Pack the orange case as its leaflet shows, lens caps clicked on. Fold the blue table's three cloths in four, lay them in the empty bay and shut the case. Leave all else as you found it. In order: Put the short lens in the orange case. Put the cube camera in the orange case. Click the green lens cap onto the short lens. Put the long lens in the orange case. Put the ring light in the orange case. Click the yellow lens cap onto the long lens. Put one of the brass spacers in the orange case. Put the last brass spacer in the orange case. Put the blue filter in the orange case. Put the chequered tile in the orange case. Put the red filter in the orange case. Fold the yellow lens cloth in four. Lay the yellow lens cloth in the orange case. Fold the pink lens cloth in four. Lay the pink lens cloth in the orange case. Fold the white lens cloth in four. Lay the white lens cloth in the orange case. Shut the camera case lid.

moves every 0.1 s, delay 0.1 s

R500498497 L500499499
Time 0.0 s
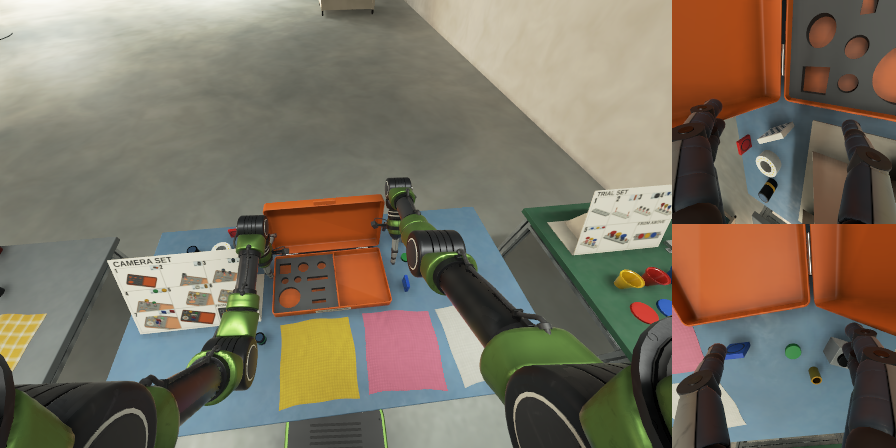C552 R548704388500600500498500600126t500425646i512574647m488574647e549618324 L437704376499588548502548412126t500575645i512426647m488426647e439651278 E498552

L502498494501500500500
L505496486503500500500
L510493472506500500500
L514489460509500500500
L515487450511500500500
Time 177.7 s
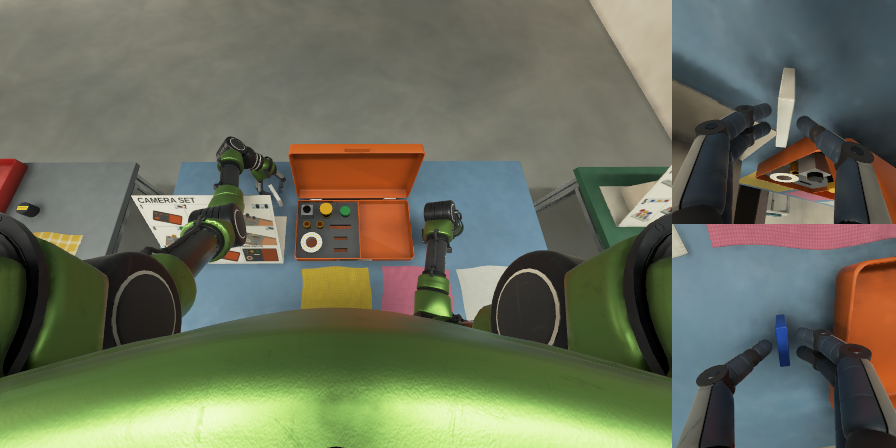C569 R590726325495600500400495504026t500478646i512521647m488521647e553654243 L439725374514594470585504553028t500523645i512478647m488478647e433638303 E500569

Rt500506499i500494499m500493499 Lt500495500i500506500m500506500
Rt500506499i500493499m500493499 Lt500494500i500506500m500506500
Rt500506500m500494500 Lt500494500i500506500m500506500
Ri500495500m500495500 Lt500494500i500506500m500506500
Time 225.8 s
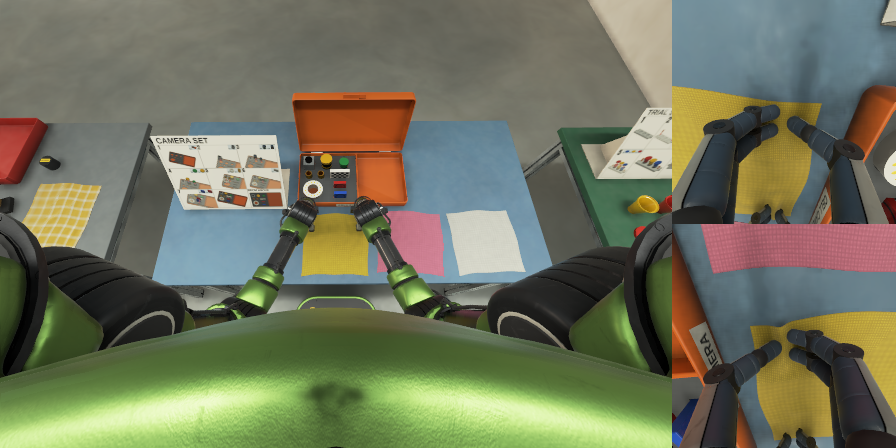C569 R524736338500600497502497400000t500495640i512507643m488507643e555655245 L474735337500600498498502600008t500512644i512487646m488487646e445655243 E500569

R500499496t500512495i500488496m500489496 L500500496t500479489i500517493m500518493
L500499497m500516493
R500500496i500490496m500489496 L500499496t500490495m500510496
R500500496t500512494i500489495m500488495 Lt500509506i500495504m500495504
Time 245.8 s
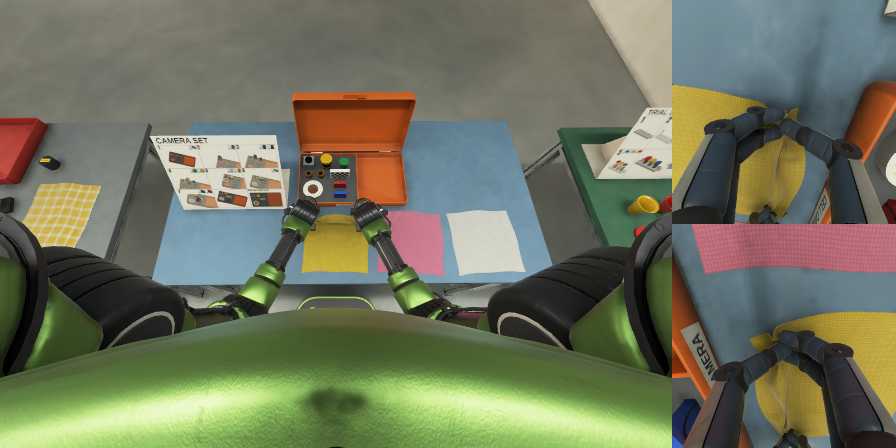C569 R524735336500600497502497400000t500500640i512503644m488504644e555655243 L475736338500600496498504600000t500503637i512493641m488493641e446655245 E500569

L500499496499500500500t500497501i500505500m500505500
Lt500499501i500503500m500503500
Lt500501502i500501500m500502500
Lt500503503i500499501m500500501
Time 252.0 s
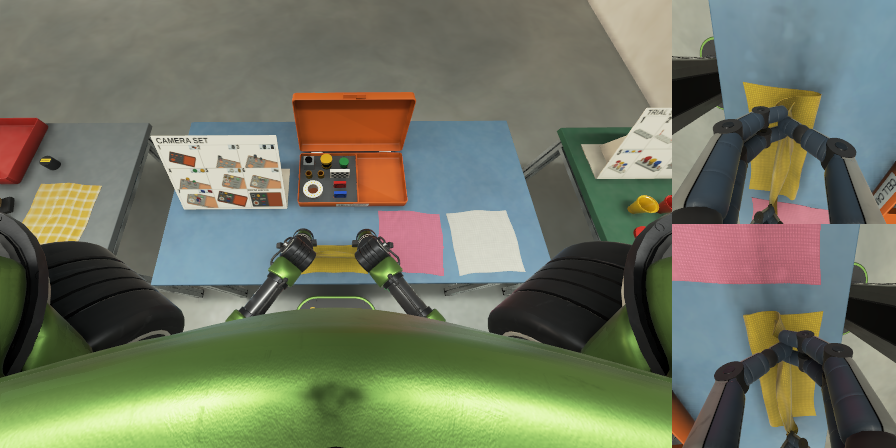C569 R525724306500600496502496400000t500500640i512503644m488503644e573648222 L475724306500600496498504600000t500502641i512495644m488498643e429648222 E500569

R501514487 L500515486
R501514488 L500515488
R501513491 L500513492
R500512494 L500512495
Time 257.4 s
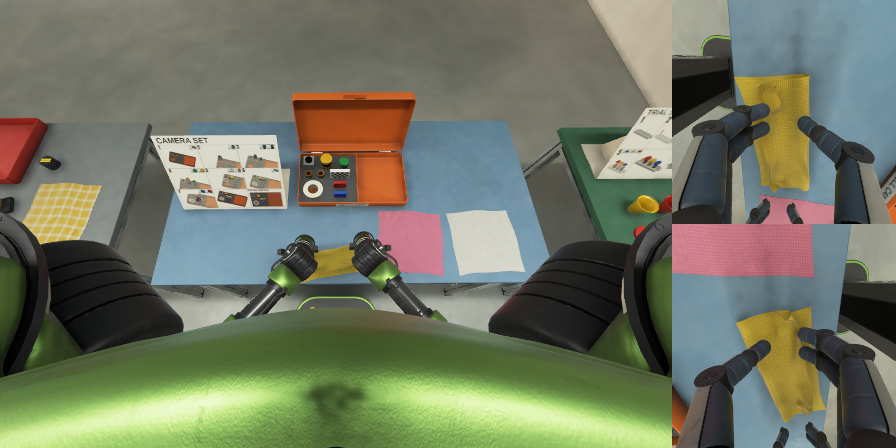C569 R523721305500600497502497400030t500476645i512523647m488523646e575648223 L477721303500600498498502600030t500524646i512476647m488477647e425647220 E500569

hold
hold
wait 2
R499502501500499500500t500502499i500499500 L500502500499499500500t500497499i500502499m500502499
R497504502499498500500t500505498i500496499m500497499 L501504500499497500500t500494498i500504499m500505499
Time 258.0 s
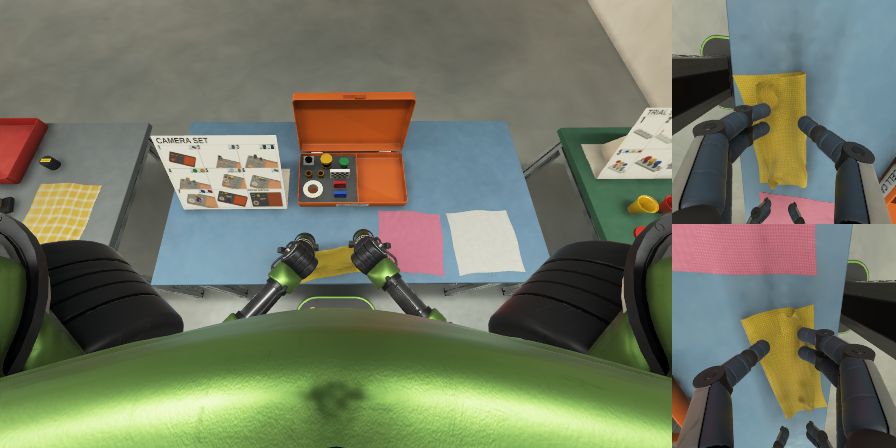C569 R522721306500600497502497400030t500476646i512523646m488523646e575648223 L477721303500600497498503600030t500524646i512477647m488477647e425647221 E500569

R496507503498496499500t500501500i500499500m500500501 L501508500498495500500t500499500i500501500m500501500
R494509504498494499500t500503500i500498500m500498500 L502510500498493500500t500497500i500502500m500503500
R494511504497493499500t500501501i500498501m500498501 L502512500497492499500t500499501i500502501
R493511504497492500500t500501500i500499500m500499500 L502512500497491499500t500499500i500501500m500501500
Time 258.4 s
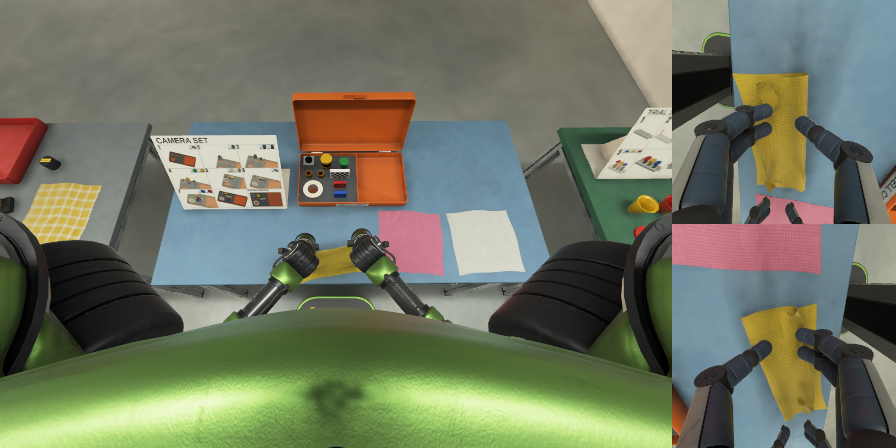C569 R521723307501600496506496400025t500479645i512521646m488521646e573649225 L477723303500600495493505600023t500520645i512480646m488480646e426648223 E500569

R493511504497492500500t500504499i500496499m500496499 L502513500497491499500t500496499i500504499m500504499
R493511504497492500500t500504500i500495500m500495500 L501513499497491500500t500496500i500505500m500504500
R494512503497493500500 L501512500497493500500i500504501
R495511503498494500500t500503501m500496501 L501511500498495500500t500498501i500503501m500503501
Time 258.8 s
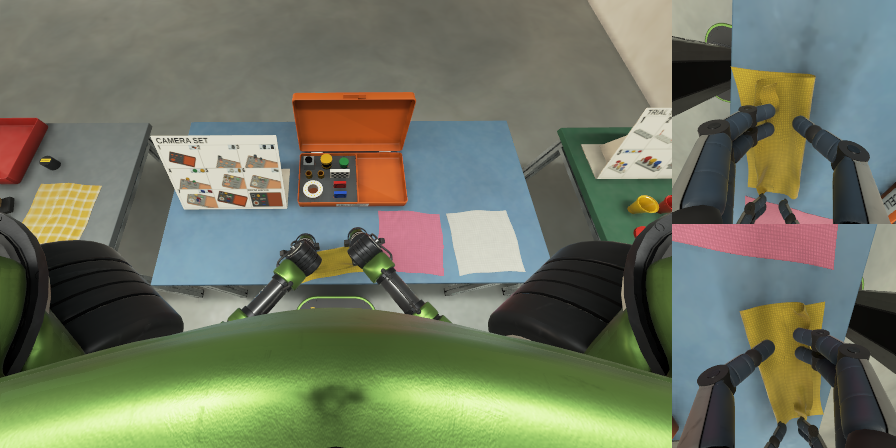C569 R519726308502600492515492401017t500483645i512517646m488517646e570650228 L478727303502600492484508598016t500517645i512484646m488484646e428649225 E500569

R496511502t500502500i500498500m500498500 L501510499t500498500i500501500m500502500
R497510501499497500500t500501500 L500509499t500499500i500501500m500501500
R499509500m500499500 L500508499
R499508500 L500507500
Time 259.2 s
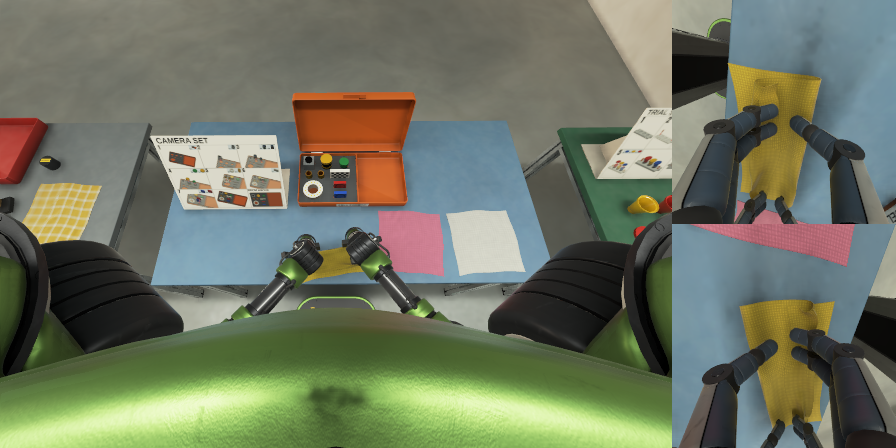C569 R517731305502600491519490402013t500484645i512515647m488515647e568652226 L477732299502600491480510598012t500515645i512485647m488486646e428651222 E500569

R500508500 L500507500
R500507499 L501506500
R500506499 L501505499
R500505499 L500504499
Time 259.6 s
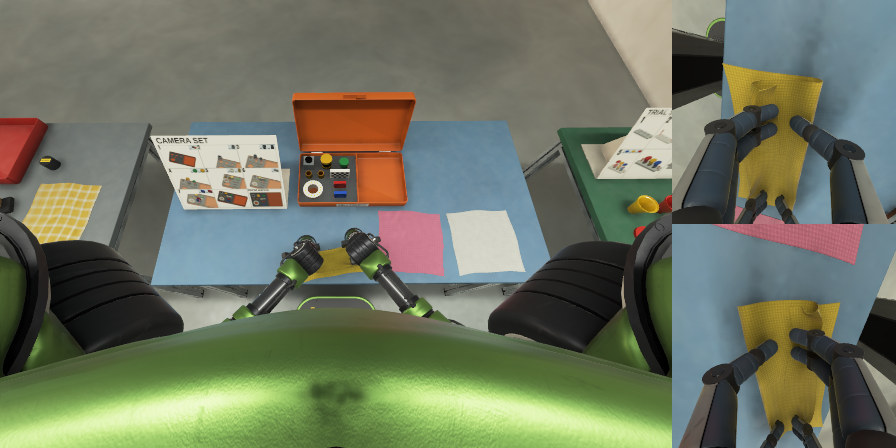C569 R518732309502599490520490403013t500484645i512514646m488514647e568651230 L478732303502600491480509598012t500515645i512486647m488486646e430649226 E500569

R500504499 L500504499
hold
R500502499t500500501 L500502499
hold
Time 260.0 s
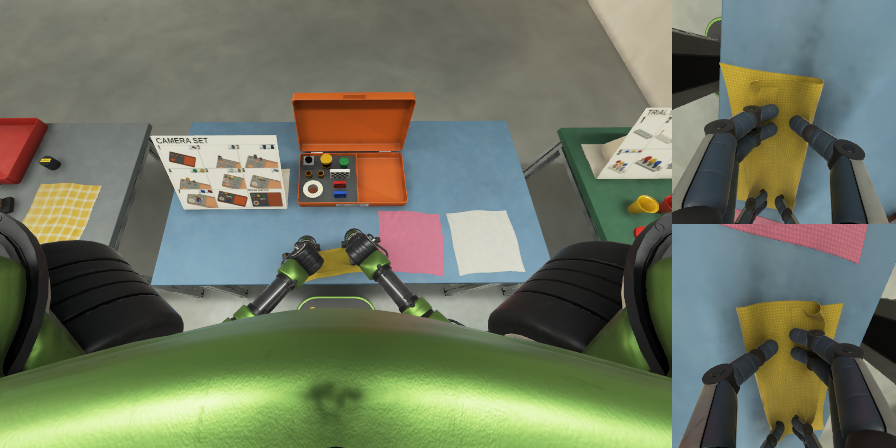C569 R518733309502600490520490402012t500485645i512514646m488514647e568651230 L478733303502600491480509598012t500514645i512486647m488486646e430649227 E500569

Rt500499501 Lt500501501
hold
Rt500498501 Lt500502501
Lt500502501
R501502498500500500500t500495501i500502500m500502500 Lt500504501i500498500m500498500
L500502498t500505501
R501502497501500500500t500492501i500504500m500504500 L500502497500500500500t500507501i500497500m500496500
R501502496 L500502496501500500500t500508501
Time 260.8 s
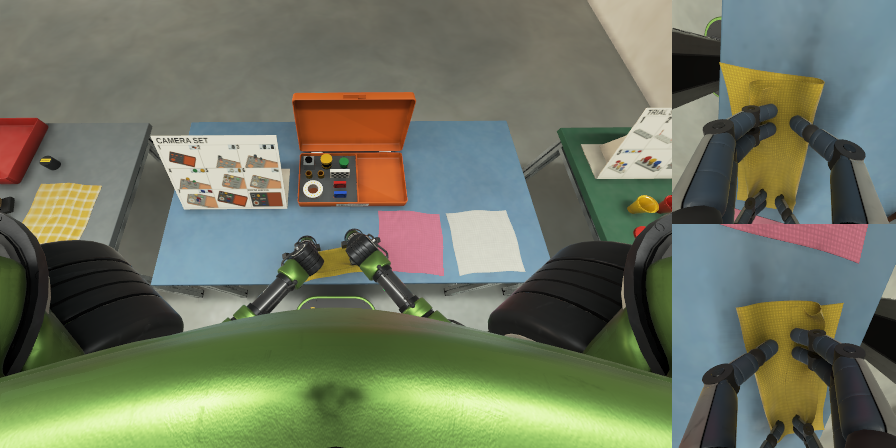C569 R518733309502600491520491402014t500485645i512516646m488516647e568651230 L478733303502600491480509598014t500515645i512484647m488484646e430650227 E500569

R501502496502500500500t500490502i500504500m500504500 L500502496t500510502i500496500m500496501
R501502496t500491502 L500502496502500501500t500509502m500497500
R501502497t500489502i500504500m500504500 L500502497t500510502i500496500m500496500
R501502497501500500500 L500502497t500510501
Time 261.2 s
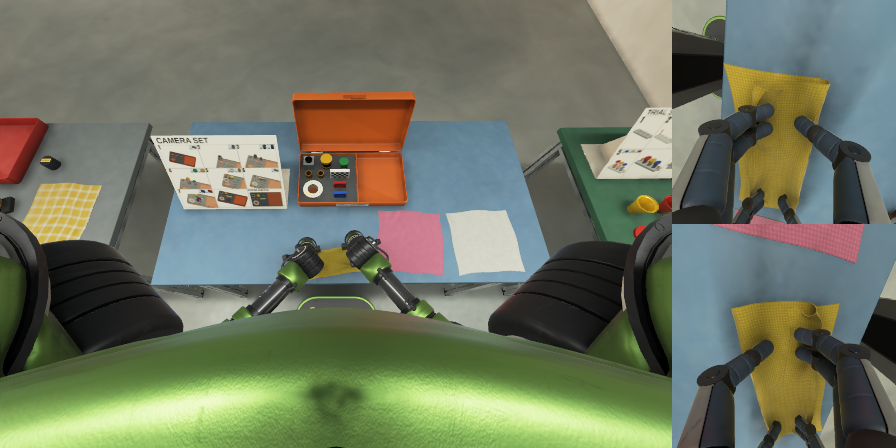C569 R518733308502600493520493402023t500479645i512520647m488520647e570651230 L478733302502600493480507598023t500521645i512480647m488480647e428649227 E500569

R501502497t500489501i500504500m500504500 L500502497t500511501i500496500m500496500
R501503496 L500502496500500500500
R501503496500500500500t500490501i500504500m500504500 L500502496t500509501i500496500m500496500
R501503496 L500502496501500500500
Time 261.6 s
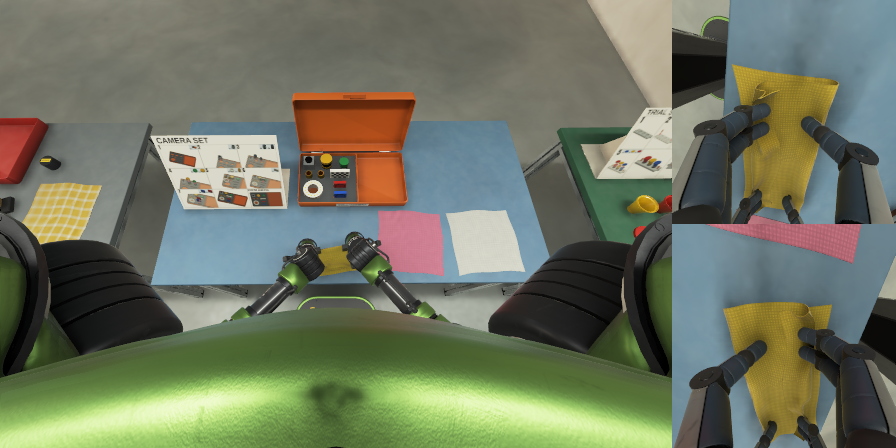C569 R518733307502600495520494402036t500471645i512524647m488524647e571650229 L479733301501600494480506598036t500529646i512476647m488476647e427649226 E500569

R501503496500500501500t500492501i500504500m500504500 L500502496t500508500i500496500m500496500
R501503497 L500503496
R501503497500500500500t500492500i500504500m500504500 L500502497t500506500i500496500m500496500
R501503497 L500502497
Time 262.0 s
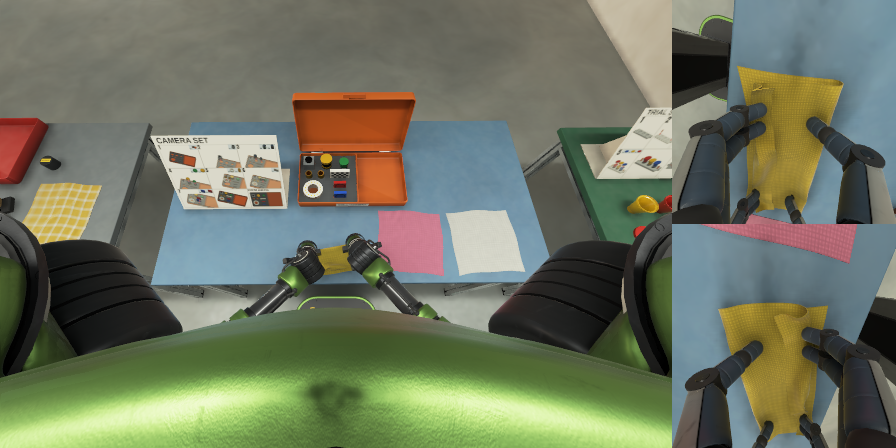C569 R518733306501600496520495402044t500467646i512528647m488528647e572650228 L479733300501600496480505598045t500535645i512472647m488472647e426649226 E500569

R501502497t500495500 L500502497t500503501
R501502497i500499500m500498499 L500502497500500500500i500502500m500501500
R501502498t500505500i500496499m500495499 L500502498t500496499i500505499m500505499
Rt500510499i500493499m500492499 Lt500490498i500508498m500508498
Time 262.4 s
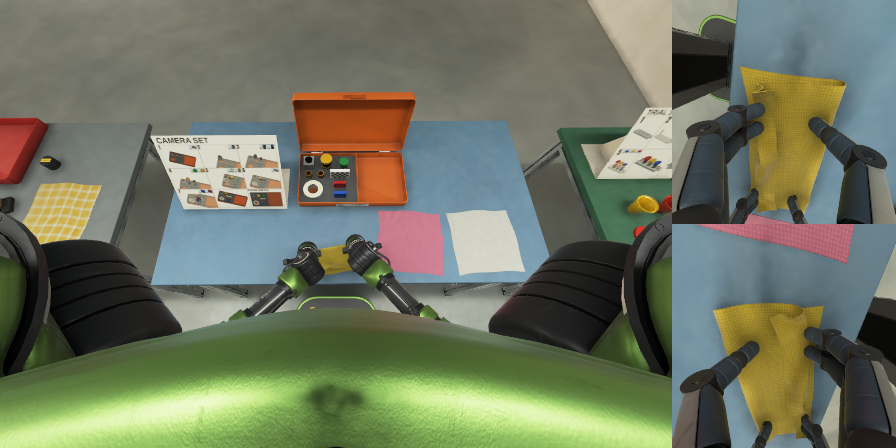C569 R518733306501600496520496402047t500464645i512529646m488528646e572650227 L479733300501600496480504598047t500536645i512473647m488472647e425648226 E500569

Rt500513498i500492498m500492498 Lt500487498i500508498m500508498
Ri500493499m500493499 Lt500491499i500506499m500506499
R501501499500500500500 Lt500496500m500503500
Rt500501501 Lt500500501m500502501
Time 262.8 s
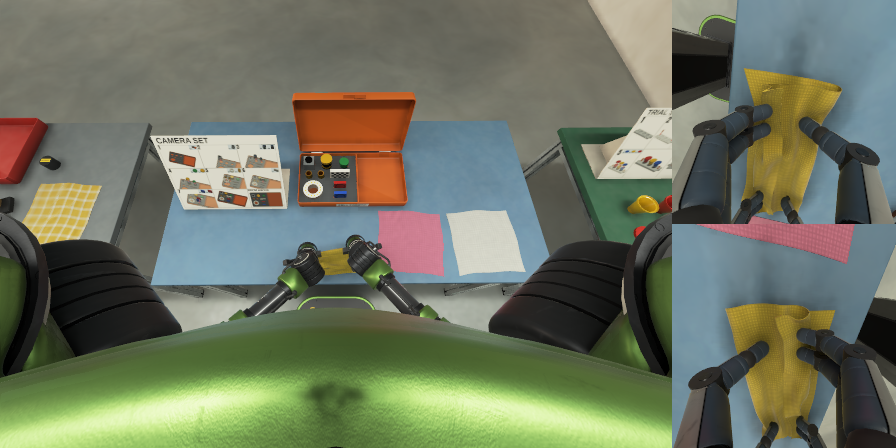C569 R518734305501600495520495402028t500476643i512521645m488520645e573650227 L479734299501600496480504598028t500524644i512480645m488479645e425648226 E500569

Rt500499501i500499501m500500501 Li500501501
Ri500500501 Lt500502501
hold
Rt500499501
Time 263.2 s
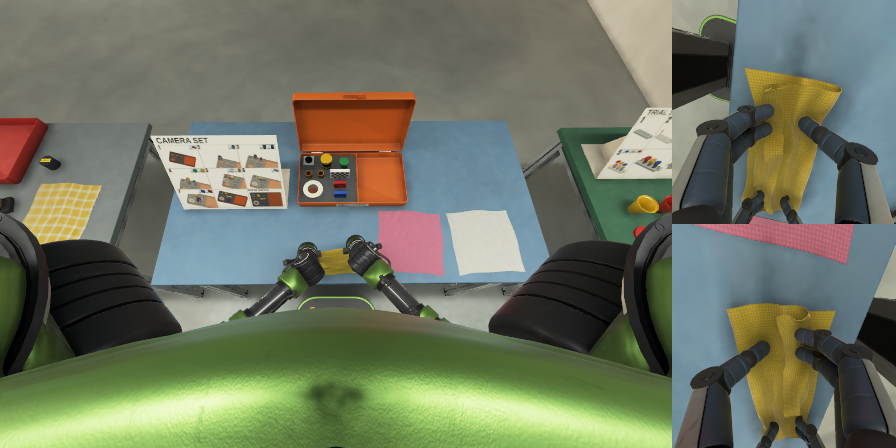C569 R518734305501600496520496402027t500476644i512520646m488520646e573650227 L479734299501600496480504598027t500525644i512481646m488480646e425648226 E500569

Rt500498501
hold
R500500500502500501500t500497501i500503501m500503501 L500500500502500501500t500502501i500497501m500497501
R500500500504500501500t500496501i500506501m500506501 L500500500504500501500t500503501i500493501m500494501
R500499500506500501500t500495501i500507500m500508500 L500499501506500501500t500504501i500491501m500492501
R499499500506500501500i500506500m500506500 L500499501506500501500i500492500
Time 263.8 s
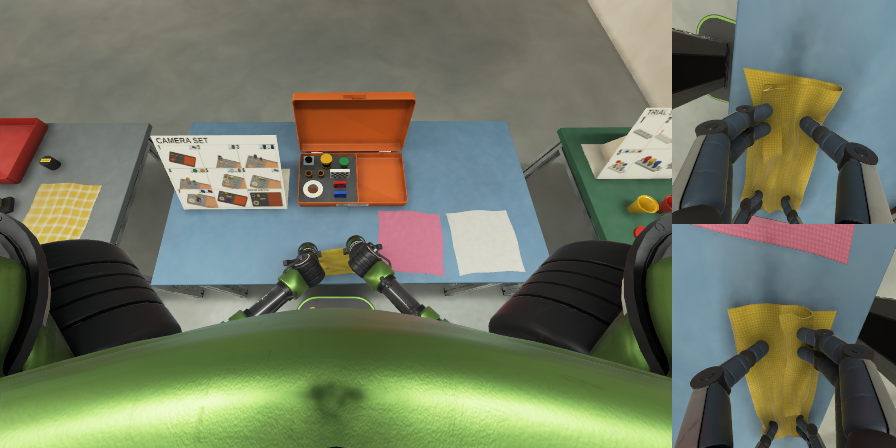C569 R518733305500600498520498402032t500474645i512523647m488523647e573649226 L479733299501600498480502598032t500527645i512478646m488477646e425648226 E500569

R499499500505500501500i500505500m500505500 L500499500505500501500i500493500m500494500
Rt500501500i500501500m500499500 Lt500499500i500497500m500498500
R501500499t500505499i500496499m500496499 L500500498t500497500i500503500m500503500
R501500498t500508498i500493499m500493499 L500501497t500494498i500507499m500507499
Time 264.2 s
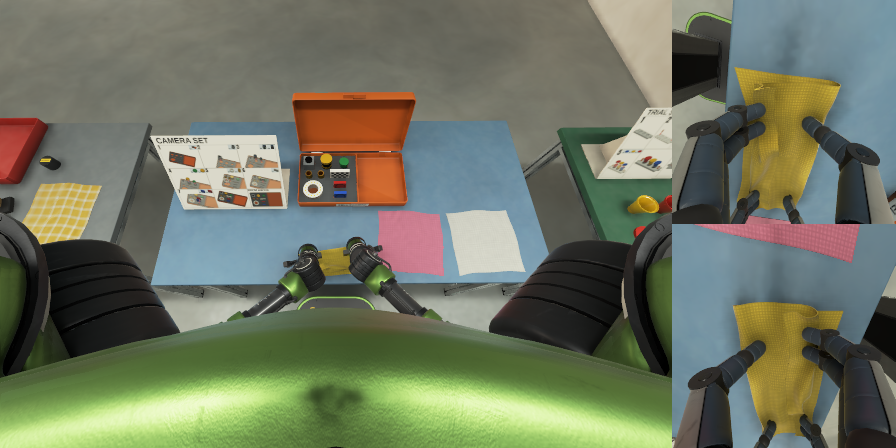C569 R518733306499600503520503402037t500473645i512527646m488526646e575649225 L479733300500600503480497598038t500528645i512473646m488473646e423648226 E500569

R501500497t500508498i500492499m500493499 L500501497t500492498i500508499m500508499
R501500497t500502501i500498501m500498501 L500500497501500500500t500493498i500507499m500507499
R501500497t500499501i500501501 L500500497t500494499i500505499m500505499
R501500497501500500500t500502500i500498500m500498500 L501500497t500495499i500505499m500505499
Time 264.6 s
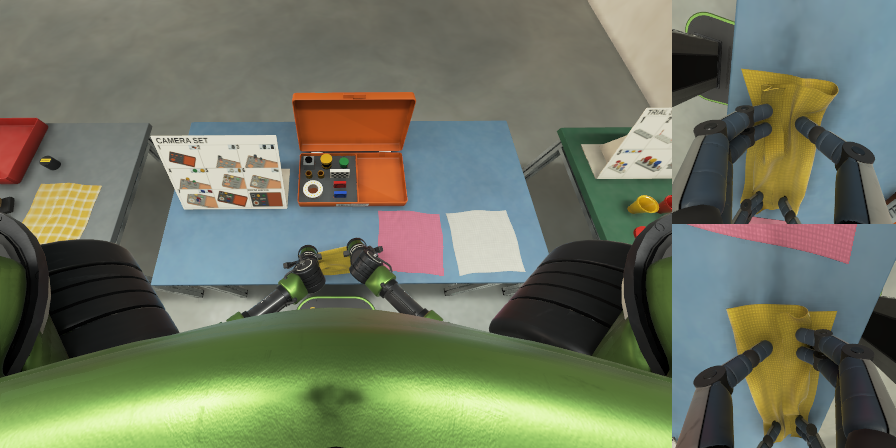C569 R519733305499600503520503402026t500478645i512522646m488521646e576648225 L479733299500600504480496598022t500519643i512481645m488481645e422648226 E500569

R500500496t500500501i500500501m500499500 L501500497501500501500m500504499
R500500496t500503499i500497499m500497499 L501500497t500497500i500504500m500504500
R500500496501500501500t500502501i500497501m500497501 L501500496t500497500m500503500
R501500497t500501500i500499500m500499500 L501500496501500500500i500503500m500503500
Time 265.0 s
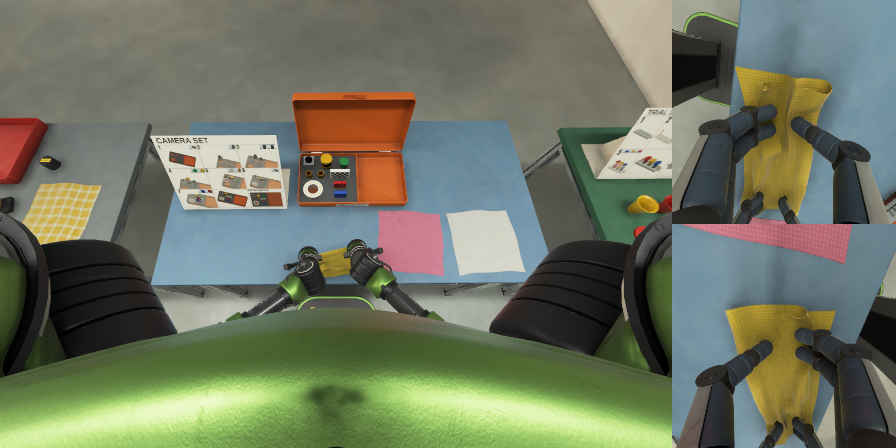C569 R519733304499600504520504402023t500480645i512520646m488519646e577648225 L479733298499600504480496598014t500516643i512485645m488485645e421648227 E500569

R501500497t500504499i500497499m500497499 Lt500497500i500503500m500503500
R501500497501500500500t500504500i500496500m500495500 L500500497501500500500t500497500i500503500m500503500
R501500496502500500500m500496501 L501499497501500500500i500503500m500503500
Rt500503501i500497501m500497501 L501500496502500500500t500497500i500503500m500503500
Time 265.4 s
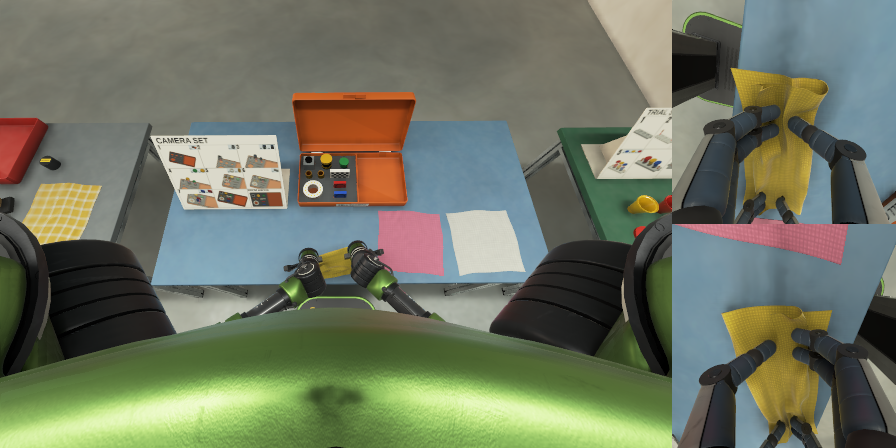C569 R519733303499600505520505402015t500483645i512516646m488515646e577648224 L479733297499600505480495598007t500512643i512488645m488488645e421647227 E500569

R500500496502500500500t500503500i500496500m500496500 L501500496i500503499m500503499
R501500497502500500500t500504500i500496500m500495500 L501500496502500500500t500497499i500503499m500503499
R501500496502500501500t500504500i500496500m500495500 L501500497502500501500t500497499
R500500497503500501500t500504500i500496500m500495500 L501500497503500501500i500502500m500502500
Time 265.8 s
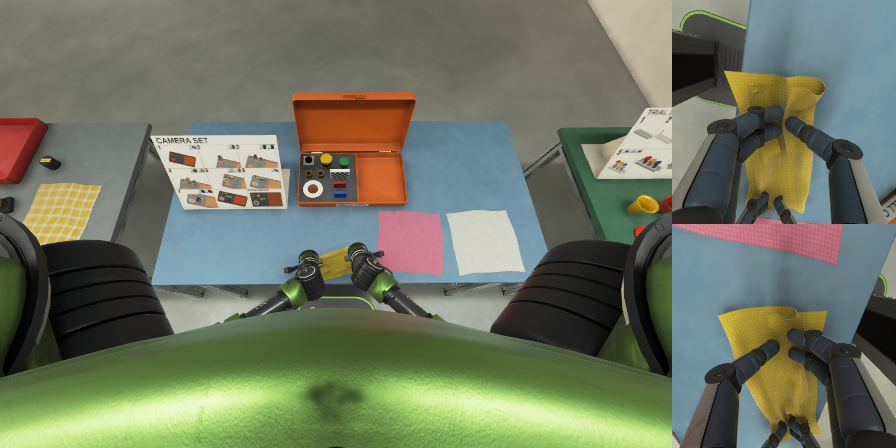C569 R519733302499600507520508402005t500488645i512511646m488510647e579647223 L480733296499600508480492598000t500509642i512492644m488492644e419647228 E500569

Rt500504500i500496500m500495500 L500500498
Rt500504500i500496500m500495500 Li500502500
Rt500504500i500496500m500495500 Lt500499500m500502500
R501500499t500504500i500496500m500495500 Lt500498500
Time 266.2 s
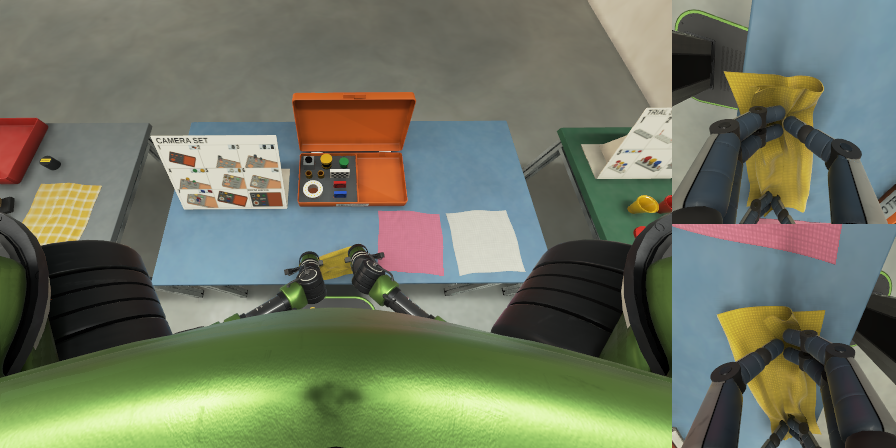C569 R519733302498600509520510403000t500492645i512507646m488505647e580647223 L480733296498600509480490598000t500508642i512493644m488493644e418647228 E500569

Rt500505500i500495500m500496500 Li500501500
Rt500505500i500495500
Rt500502499i500499500m500497499 Lt500498500i500502500m500502500
Rt500506497i500496498m500494497
Rt500510495i500493496m500491496 Lt500498499i500502500m500503499
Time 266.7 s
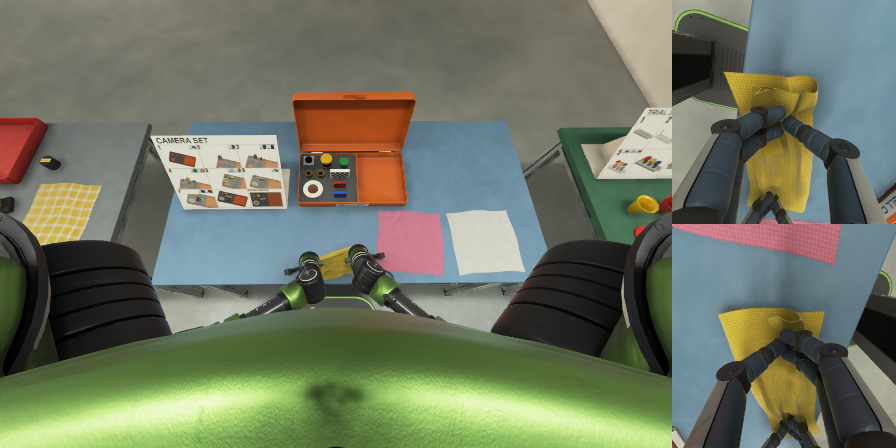C569 R519733302498600509520510403000t500494647i512504647m488503648e581647223 L480733296498600509480490598000t500507643i512494644m488493645e418647228 E500569

R500500500t500511495i500492496m500491496 L500500501t500497499i500502500
R500498500i500493497 L500499504499501500500m500503499
R500496500 L500499507i500502499
R500495500 L500499510498501500500i500503499
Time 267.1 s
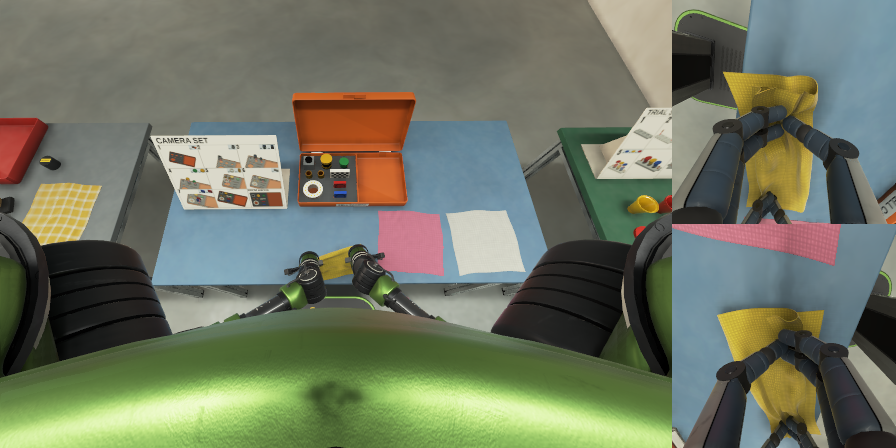C569 R519733302498600509520510403000t500496645i512502646m488502647e581647223 L480733296498600509481491598000t500507643i512494645m488494645e419647228 E500569

R500495499 L500500512498501499500m500504499
R500495499 L500500513498502499500
R500494499 L500500513498502500500t500496499
R500493500499501500500t500509496 L500499512498502500500
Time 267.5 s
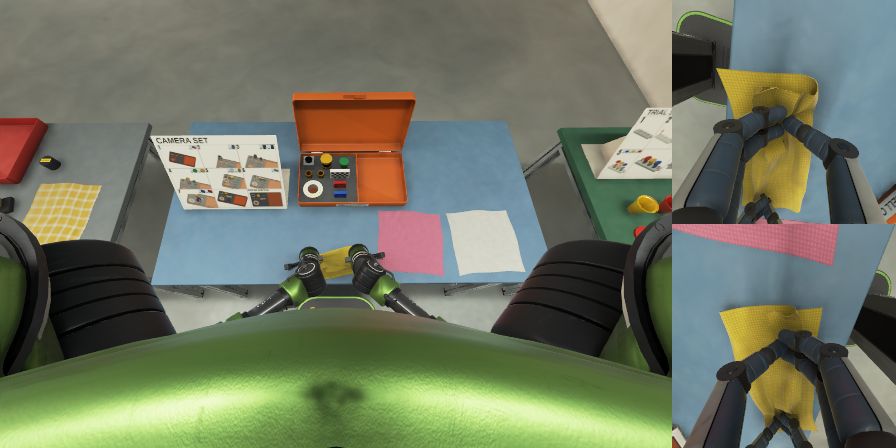C569 R519732301498600509520510402000t500496645i512502646m488502647e581647223 L480733299499600507482493598000t500507643i512495645m488494645e421648227 E500569

R501492501499502500500t500505497i500497498m500496497 L499499512498502500500
R502491501498504500500t500499499i500502500m500502499 L499499512498502499500i500503499
R502490501498505500500t500492500i500509500m500510499 L500500513498502499500t500496498i500504499m500504498
R503490500497507500500t500495500i500505500m500506500 L500500513
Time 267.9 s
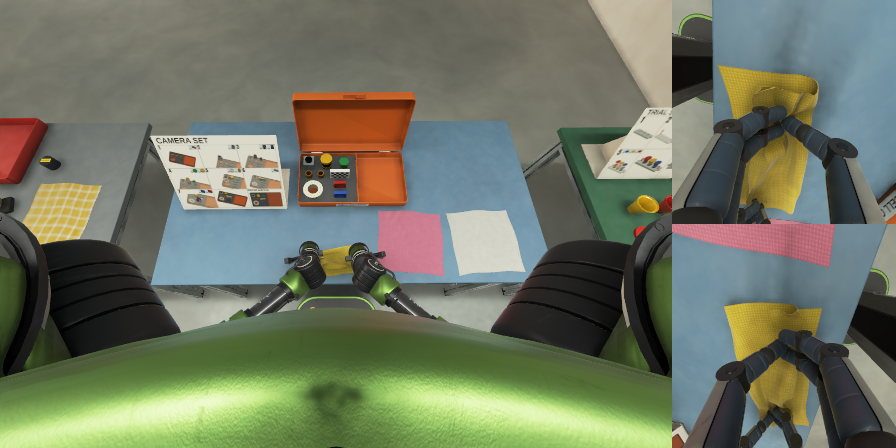C569 R519729302498600508518509402000t500495645i512503646m488503647e581646222 L479733303499600505484495599000t500507644i512494645m488494646e425649227 E500569

R503489501497507500500t500491501i500509501m500510501 L500499513498501500500
R504489501496508499500t500495500i500505500m500505500 L500499512498501500500
R504489501496508499500t500493500i500508500m500507500 L500499512498502500500t500495498
R504489501496508499500t500496500i500504500m500504500 L500500512498502500500
